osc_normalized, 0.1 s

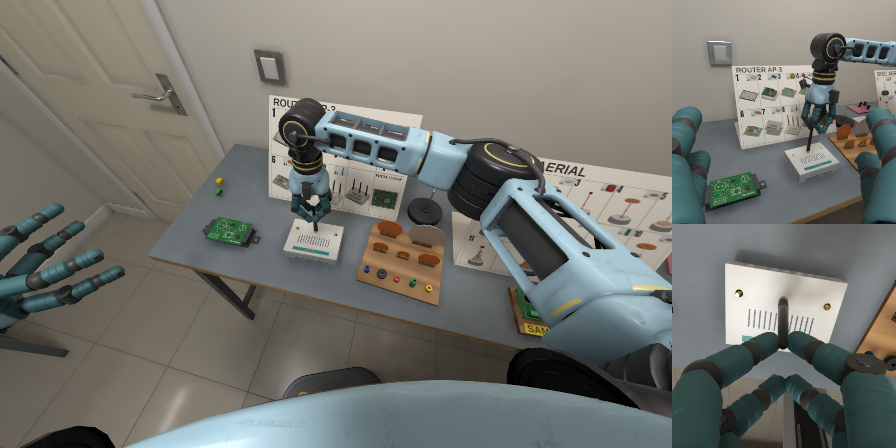R 491 -6 998, -8 1 -100, -18 -98 0, 3, tips 18 -10 131, 19 9 132, -19 7 131, -19 -6 131. L 339 303 1181, 71 -70 -7, -70 -71 7, 112, tips 19 66 131, 19 -66 131, -19 -66 131, -19 66 131. Base. Camera 125 -9 1458, 57 -8 -81, -14 -99 0

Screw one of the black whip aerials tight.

[0.017, 0.018, 0.000, -0.002, 0.000, -0.343, 1.00, 0.000, 0.000, 0.000, 0.000, 0.000, 0.000, 0.000, 0.000, 0.000, 0.000, 0.000, 0.000, 0.000, 0.000, 0.000, 0.000, 0.000, 0.000, -1.00, 0.000, 0.000, 0.000, 0.000, 0.000, 0.000, 0.000, 0.000, 0.000, 0.000, 0.000, 0.000, 0.000, 0.000, 0.000]
